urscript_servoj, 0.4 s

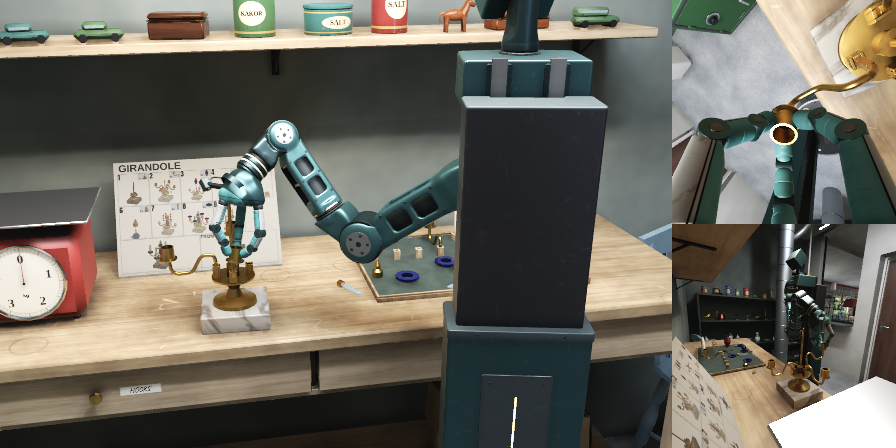R joints -74 47 97 46 -103 157, 108 521 215, -24 13 -96, 59 -77 -25, 20, tips 0 -18 152, 16 9 152, -16 9 151. Torso joints 662. Base. Camera -1246 215 761, 94 7 -34, 7 -100 -1
servoj([-1.2922, 0.8159, 1.6991, 0.8065, -1.7973, 2.7316])
rq_move(220)
set_thumb([0.000, -0.018, 0.152])
set_index([0.016, 0.009, 0.152])
set_middle([-0.016, 0.009, 0.151])
set_torso([0.662])
set_base([0.000, 0.000, 0.0000])

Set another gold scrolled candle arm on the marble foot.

servoj([-1.3047, 0.8125, 1.6837, 0.7888, -1.8038, 2.7257])
rq_move(245)
set_thumb([0.000, 0.006, 0.139])
set_index([-0.016, -0.009, 0.128])
set_middle([0.014, -0.007, 0.130])
set_base([0.000, 0.000, -0.0003])
